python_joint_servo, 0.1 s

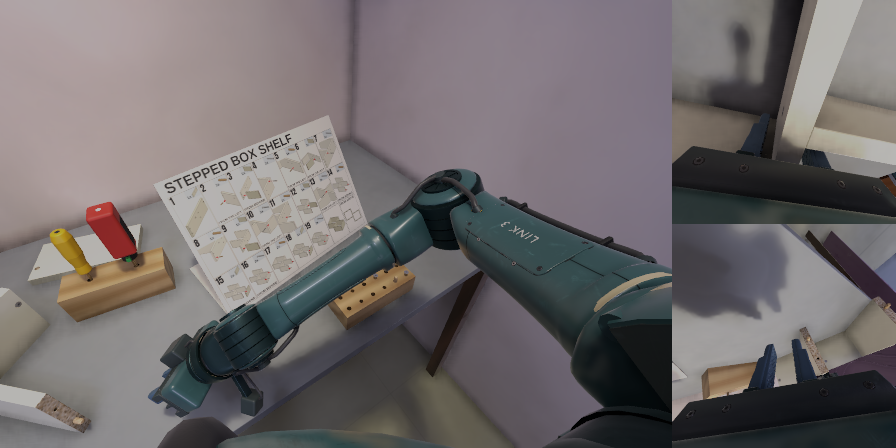R joints 73 14 -111 103 -149 33 -113, 382 139 76, 26 68 -69, -84 51 19, 23. L joints 87 60 -116 68 -80 63 -26, 486 485 60, 0 0 -100, -52 -85 0, 40. Torso joints 405. Base. Head -22 42. Camera 107 -31 580, 69 -28 -67, -37 -93 0
right.servo_j([1.279, 0.237, -1.931, 1.796, -2.608, 0.578, -1.974])
right.gripper.move(0.023)
left.servo_j([1.518, 1.055, -2.030, 1.187, -1.395, 1.099, -0.454])
left.gripper.move(0.040)
torso.move(0.405)
base.move(0.000, 0.000, 0.000)
head.move(-0.382, 0.733)

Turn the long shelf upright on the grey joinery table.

left.gripper.move(0.000)
